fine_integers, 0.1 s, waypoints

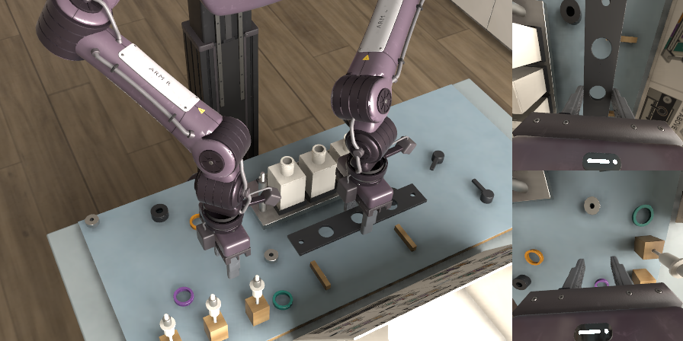R 534 -285 919, 0 0 -100, 100 -1 0, 45. L 571 -33 942, 0 0 -100, 100 -1 0, 47. Base. Camera 1178 -545 1933, -60 30 -74, 45 89 -1
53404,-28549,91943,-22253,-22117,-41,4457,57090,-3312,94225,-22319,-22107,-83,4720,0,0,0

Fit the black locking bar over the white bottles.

53397,-28574,91932,-22398,-22065,-79,4457,55098,-2930,96328,-22304,-22135,-8,3644,13,5,2
